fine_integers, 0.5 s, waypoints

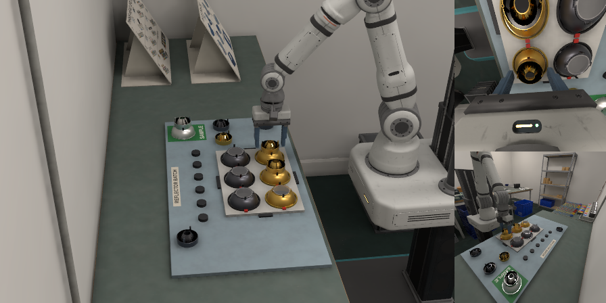R 431 -84 79, 0 0 -100, 100 -3 0, 70. Base. Camera 772 1612 1166, -10 -83 -54, -99 12 0
43054,-8415,7890,-22539,-21878,-12,7032,0,0,0

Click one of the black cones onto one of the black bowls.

45162,-11964,11761,-21967,-22426,-9,7032,10,0,0
